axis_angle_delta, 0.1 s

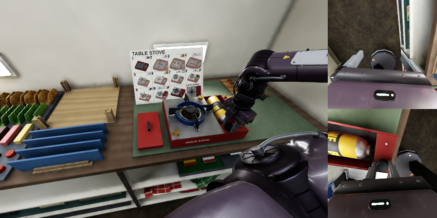R 250 -491 95, 0 0 -100, -98 21 0, 32. L 354 448 163, 0 0 -100, 71 -71 0, 110. Base. Head -36 43. Camera 119 -48 539, 59 -43 -68, -59 -81 0

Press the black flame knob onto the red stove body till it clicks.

right position: 0.1 -0.1 0.0; rotation: 0.70 0.62 -0.36 0.1; gripper: 4.6
left position: 0.0 0.0 -0.1; rotation: -0.94 -0.32 -0.09 0.1
base: 0.0 0.0 0.0
